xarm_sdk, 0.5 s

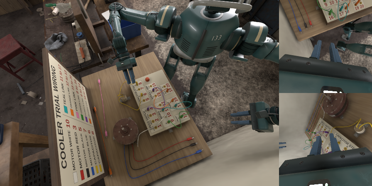R 417 -273 983, 60 51 -62, 13 -83 -55, 25. L 419 263 980, 9 -51 -85, -98 -19 0, 25. Base. Camera 698 -46 1598, -35 -23 -91, -40 91 -8
right.set_servo_cartesian([416.8, -273.2, 982.6, -138.6, -33.9, -17.5])
right.set_gripper_position(196)
left.set_servo_cartesian([419.5, 262.5, 980.3, 179.7, -31.3, -79.1])
left.set_gripper_position(196)
base.move(0.0, 0.0, 0.0)

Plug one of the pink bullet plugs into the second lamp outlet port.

right.set_servo_cartesian([502.6, -297.0, 1001.5, -125.7, -2.2, -53.0])
left.set_servo_cartesian([419.8, 262.6, 980.1, 179.7, -31.3, -79.1])
base.move(0.1, 0.1, 0.0)
